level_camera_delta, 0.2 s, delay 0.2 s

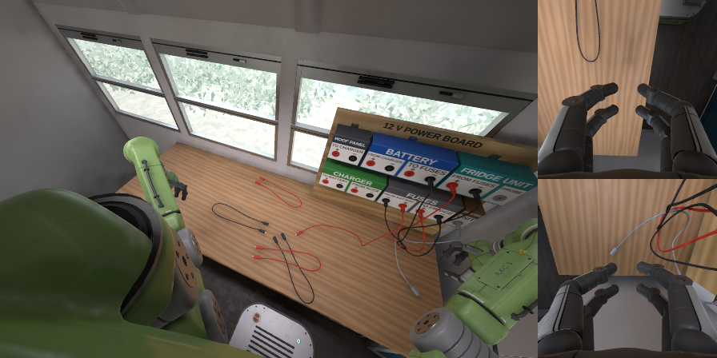R 576 619 161, -1 100 6, 35 -5 94, 27, tips 18 -21 146, 18 21 147, -18 21 147, -18 -21 146. L -364 604 401, 0 100 0, -38 0 -92, 26, tips 18 21 147, 18 -21 147, -18 -21 147, -18 21 147. Base. Camera 827, 0 76 65, 100 0 0

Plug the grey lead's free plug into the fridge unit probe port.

R490572495501564507499i500501500m500500500r500500500 L500500500500500500499t500499500i500500500m500500500r500500500 B500500500
